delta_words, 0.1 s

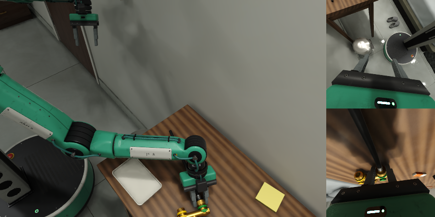R 125 868 286, 13 87 -48, 97 -1 24, 30. L -338 681 911, -1 86 -51, -100 -3 -3, 70. Camera 891, 0 78 62, 100 0 0

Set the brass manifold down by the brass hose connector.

R left 1 down 2 away 1 tipaway 0 close 13 L right 0 tipaway 0
